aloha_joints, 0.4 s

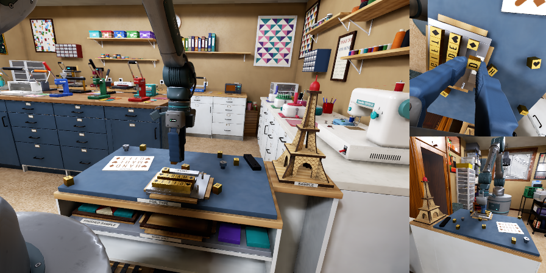R joints -5 38 106 -2 41 83, 547 41 81, -7 -3 -100, 97 23 -8, 21. Torso joints 206. Base. Camera 11 -259 340, 89 35 -30, 38 -92 3
[-0.088, 0.661, 1.846, -0.029, 0.709, 1.445, 0.24, 0.206, 0.000, 0.000, 0.000]

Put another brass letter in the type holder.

[-0.092, 0.662, 1.877, -0.024, 0.695, 1.457, 0.22, 0.206, 0.000, 0.000, 0.000]
